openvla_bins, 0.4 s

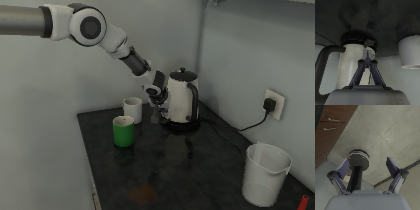R -137 409 -47, -3 90 44, -39 40 -83, 96. L 30 32 1086, 19 49 85, -95 -10 28, 0. Camera 594, 3 -90 -44

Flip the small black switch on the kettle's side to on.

128 128 128 128 128 128 255 127 146 141 137 135 138 1
